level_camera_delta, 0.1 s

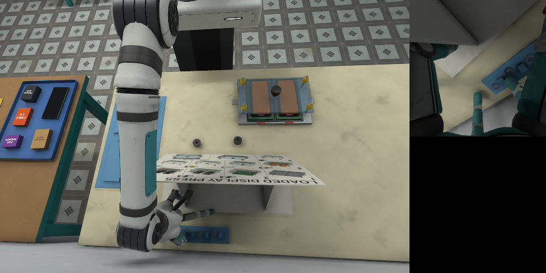R -162 711 37, 6 99 15, -18 16 -97, 101, tips 0 -59 147, 113 -37 129, 35 48 147, -34 47 146, -112 -36 130. Base. Camera 739, -9 92 39, 100 10 0

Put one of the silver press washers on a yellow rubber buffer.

R494500501501505500501t500500500i499500500m500500500r500500500l498499498
